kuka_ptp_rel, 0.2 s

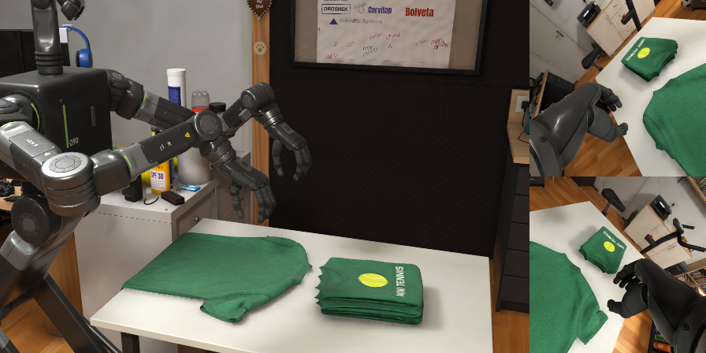R joints 78 30 -72 94 51 -78 52, 563 -87 1023, 0 0 -100, 99 17 0, 34, tips 15 23 124, 21 71 125, 4 71 125, -12 72 122, -27 74 110. L joints 54 34 -34 97 43 -89 24, 562 215 1024, 0 1 -100, -98 18 0, 33, tips 15 -23 124, 21 -71 125, 4 -71 125, -13 -72 122, -27 -74 109. Torso joints 336. Base. Camera 985 -1253 1531, -30 90 -32, 95 32 0

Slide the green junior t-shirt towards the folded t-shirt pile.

R: PTP_REL {A1 -0.03, A2 0.16, A3 0.04, A4 0.10, A5 0.04, A6 0.06, A7 -0.03}
R: GRIP(33.4)
L: PTP_REL {A1 0.06, A2 -0.09, A3 -0.07, A4 0.06, A5 -0.09, A6 -0.10, A7 0.09}
L: GRIP(33.2)
